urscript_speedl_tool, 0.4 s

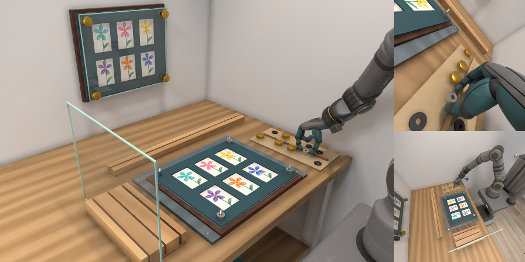R 341 485 852, 0 100 0, -68 0 73, 16, tips 12 20 104, 13 59 105, 5 37 62. Base. Camera 511, 1 45 89, 100 -2 0

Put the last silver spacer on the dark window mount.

speedl(in_tool([0.000, 0.000, 0.007, 0.00, 0.00, 0.00]), a=5)
rq_move(205)
set_thumb([0.000, 0.000, 0.000])
set_index([0.000, 0.000, 0.000])
set_middle([0.000, 0.000, 0.000])
set_base([0.000, 0.000, 0.000])
